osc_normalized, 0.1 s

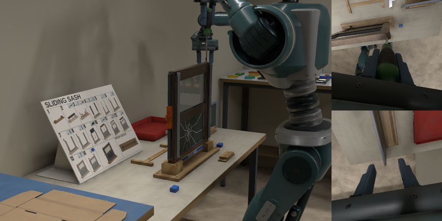R 489 -439 314, -1 -1 -100, 100 3 -1, 44. L 367 -159 519, 2 0 -100, -35 -94 -1, 29. Base. Camera -308 1478 558, 45 -87 -21, -89 -46 0

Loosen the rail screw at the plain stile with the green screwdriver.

[0.000, 0.000, 0.000, 0.000, 0.000, 0.000, 0.20, 0.001, 0.003, 0.001, -0.006, 0.001, 0.349, 0.99, 0.000, 0.000, 0.000]
